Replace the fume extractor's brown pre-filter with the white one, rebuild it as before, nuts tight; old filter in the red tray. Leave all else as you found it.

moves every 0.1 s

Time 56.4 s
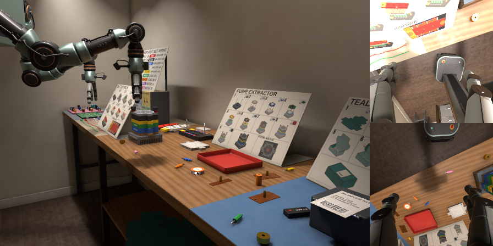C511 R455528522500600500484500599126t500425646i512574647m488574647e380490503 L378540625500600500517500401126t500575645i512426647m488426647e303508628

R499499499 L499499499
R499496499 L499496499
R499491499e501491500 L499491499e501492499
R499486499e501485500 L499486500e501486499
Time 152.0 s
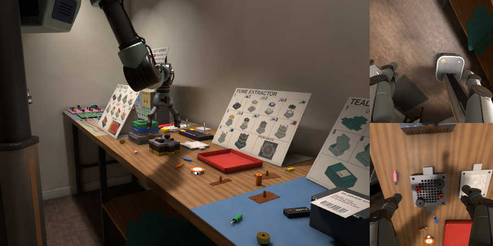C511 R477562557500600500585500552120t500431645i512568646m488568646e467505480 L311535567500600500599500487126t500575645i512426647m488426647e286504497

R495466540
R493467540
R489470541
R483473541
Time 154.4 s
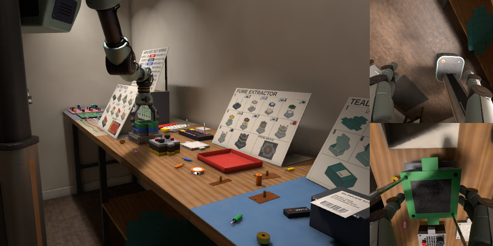C511 R450566602500600499585500553105t500438646i512560647m488560647e441495524 L311535567500600500599500487126t500575645i512426647m488426647e286504496

R500526499
R500513498
Rt500499500
R500499499
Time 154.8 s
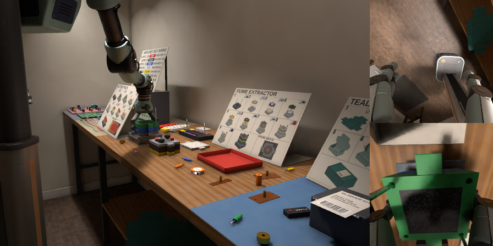C511 R450576601500600500585500553105t500438645i512561647m488561647e441493526 L311535567500600500599500487126t500575645i512426647m488426647e286504496

Rt500505500i500497499m500497499
Rt500506500i500496499
Ri500496500m500496500
Ri500494500m500494500
Rt500501501i500496501m500496501
Rt500510501i500490501m500490501
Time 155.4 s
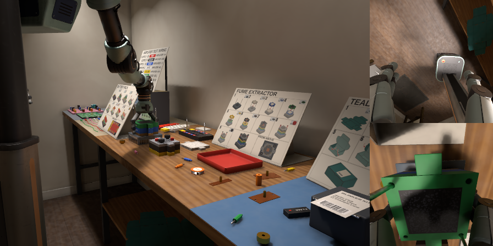C511 R450576602500600500585500553097t500442646i512557646m488557646e441493526 L311535567500600500599500487126t500575645i512426647m488426647e286504496

Rt500520501i500484501m500484501
Rt500523500i500481501m500482501
R500497498t500524499i500480500m500480500
R500487499
R500474499
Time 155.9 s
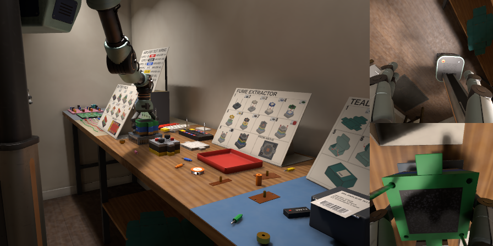C511 R450573602500600500585500553094t500444646i512555647m488555647e441494525 L311535567500600500599500487126t500575645i512426647m488426647e286504496

R500466499i500480500
R500464498
R500464499
R500463499
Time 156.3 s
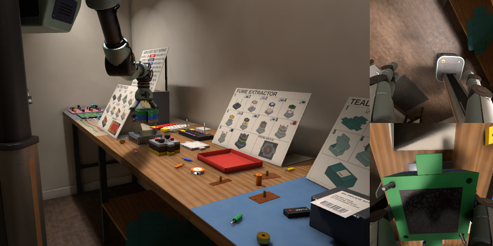C511 R450558601500600500585500553094t500444646i512555647m488555647e441496522 L311535567500600500599500487126t500575645i512426647m488426647e286504496

R500463499
R500465499
R500466499
R500469499
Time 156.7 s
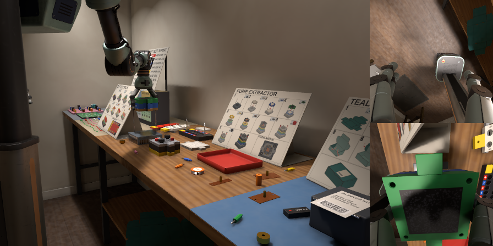C511 R450546601500600500585500553094t500444646i512555647m488555647e440496522 L311535567500600500599500487126t500575645i512426647m488426647e286504496

R500480499
R500492499
hold
hold
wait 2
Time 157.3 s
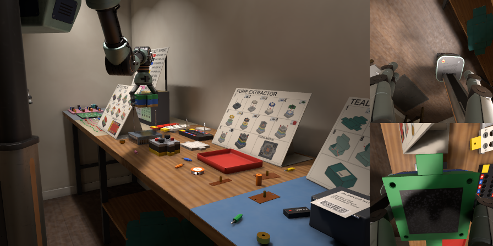C511 R450541602500600500585500553094t500444646i512555647m488555647e440495523 L311535567500600500599500487126t500575645i512426647m488426647e286504496

R500493498e501494501 L500494499e501495501
R500485498e501487501 L500486499e501488501
R501480499e501481501 L500481499e501482501
R501482499e501481501 L500482498e502483500
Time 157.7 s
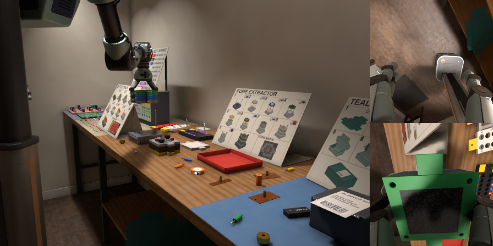C511 R450536602500600500585500553094t500444646i512555647m488555647e441491523 L311530567500600500599500487126t500575645i512426647m488426647e286499497

R500487499e500487501 L500488498e502489500
hold
hold
R500499499
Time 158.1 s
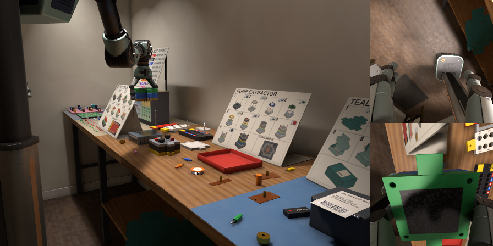C511 R450534602500600500585500553094t500444646i512555647m488555647e441488523 L311528567500600500599500487126t500575645i512426647m488426647e286496496

hold
hold
hold
R508500492500499500500
R516502484501498500500
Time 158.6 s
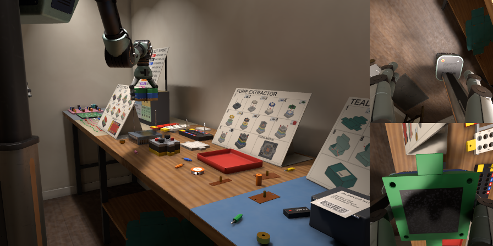C511 R451534601500600500585500553094t500444646i512555647m488555647e441488522 L311528567500600500599500487126t500575645i512426647m488426647e286496496

R526505475501496500500
R532507469500495500500
R538509464500494500500
R539509462500493501500
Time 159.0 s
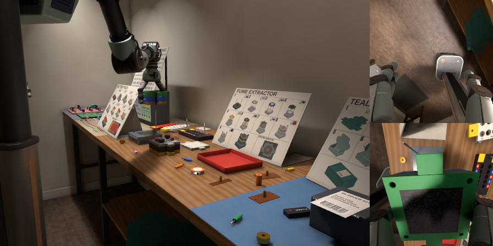C511 R461537591500600500581500558094t500444646i512555647m488555647e451494511 L311528567500600500599500487126t500575645i512426647m488426647e286496496

R540509461500493500500
R541509461500493500500
R540509462500493500500
R540509461499493500500
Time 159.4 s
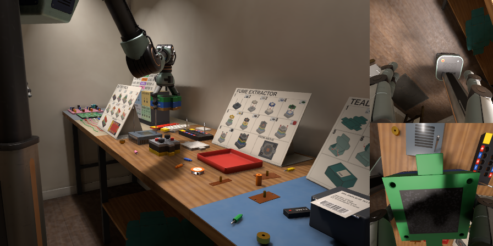C511 R480542574500600501574500567094t500444646i512555647m488555647e468495495 L311528567500600500599500487126t500575645i512426647m488426647e286496497

R540509461499494500500
R540509462500494500500
R540509462500493500500
R540509461500493500500
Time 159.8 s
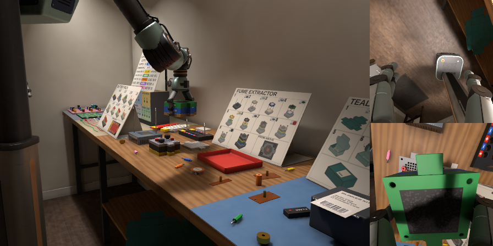C511 R497547558500600500567500574094t500444646i512555647m488555647e485488479 L311528567500600500599500487126t500575645i512426647m488426647e286496497

R540509461500493500500
R539509462500493500500
R539509461500493500500
R539509462500494500500
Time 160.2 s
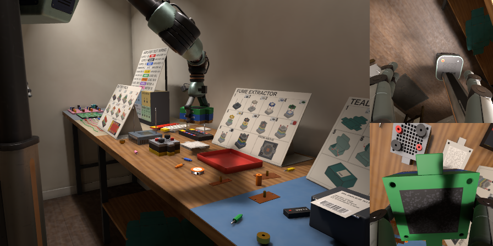C511 R513551544499600500560500580094t500444646i512555647m488555647e498474467 L311528567500600500599500487126t500575645i512426647m488426647e286496497

R539509462500494499500
R539509462500493499500
R539508462500493500500
R539508462500494500500
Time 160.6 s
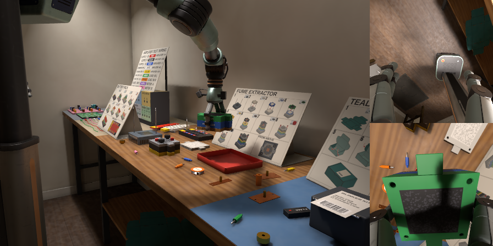C511 R532556527499600500551500586094t500444646i512555647m488555647e505462461 L311528567500600500599500487126t500575645i512426647m488426647e286497497

R539508461500494500500
R538509462500493499500
R534509466500494499500
R529510471500495499500
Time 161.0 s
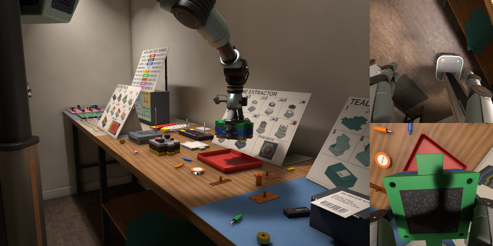C511 R548561512500600500544500590094t500444646i512555647m488555647e507459459 L311528567500600500599500487126t500575645i512426647m488426647e286497497

R519513481500496500500
R508515491
R502510497
R499502499
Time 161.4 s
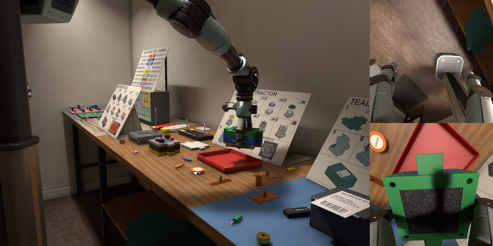C511 R554567507499600500540500592094t500444646i512555647m488555647e504465462 L311528567500600500599500487126t500575645i512426647m488426647e286497497

hold
hold
hold
hold
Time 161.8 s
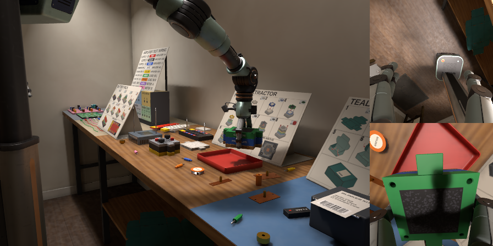C511 R554567507500600500540500592094t500444646i512555647m488555647e504465462 L311528567500600500599500487126t500575645i512426647m488426647e286497497

hold
hold
hold
R498497499
hold
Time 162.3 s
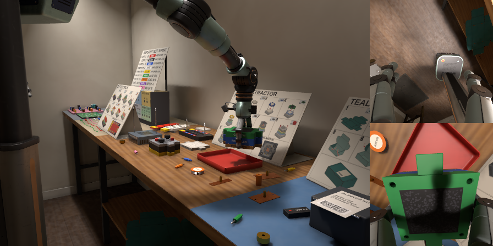C511 R553566507500600500540500591094t500444646i512555647m488555647e504465462 L311528567500600500599500487126t500575645i512426647m488426647e286497497

hold
hold
R491506504
R482516509
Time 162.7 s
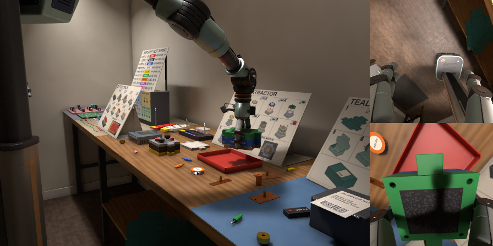C511 R551569508499600500540500592094t500444646i512555647m488555647e503466462 L311528567500600500599500487126t500575645i512426647m488426647e286497497

R474524513
R473528514501500499500
R480528510
R490526504
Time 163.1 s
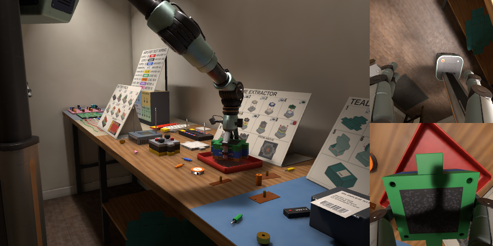C511 R543581513500600501540499592094t500444646i512555647m488555647e496476466 L311528567500600500599500487126t500575645i512426647m488426647e286497497

R498517500
R499512499t500518501i500485501m500485501
R499504499t500506501i500495501m500495501
Rt500499500i500501500m500501500
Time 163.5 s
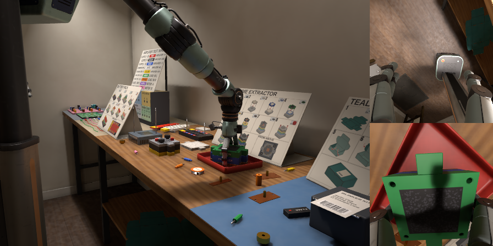C511 R542585513500600501540499592096t500443646i512556647m488556647e493480471 L311528567500600500599500487126t500575645i512426647m488426647e286497497

R499499499t500498500i500502500m500502500
R499499499500500500500t500497500i500503500m500503500
Rt500496500i500504500m500504500
Rt500495500i500505500m500505500
